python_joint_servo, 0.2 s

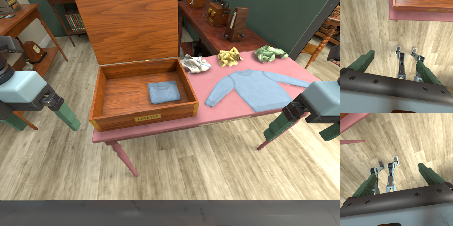R joints 149 67 -100 137 -66 95 -110, 326 -268 283, 0 1 -100, 0 -100 -1, 110. L joints 133 64 -83 132 111 -101 70, 350 266 284, 0 0 -100, 0 -100 0, 110. Torso joints 416. Base. Head 0 52. Camera 183 0 536, 62 0 -79, 0 -100 0
right.servo_j([2.608, 1.167, -1.742, 2.387, -1.144, 1.650, -1.922])
right.gripper.move(0.110)
left.servo_j([2.316, 1.124, -1.447, 2.309, 1.933, -1.765, 1.228])
left.gripper.move(0.110)
torso.move(0.416)
base.move(0.000, 0.000, 0.000)
head.move(0.000, 0.908)

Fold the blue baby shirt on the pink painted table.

right.servo_j([2.609, 1.169, -1.742, 2.389, -1.143, 1.650, -1.922])
left.servo_j([2.317, 1.124, -1.447, 2.311, 1.934, -1.765, 1.231])
base.move(0.013, -0.033, 0.011)
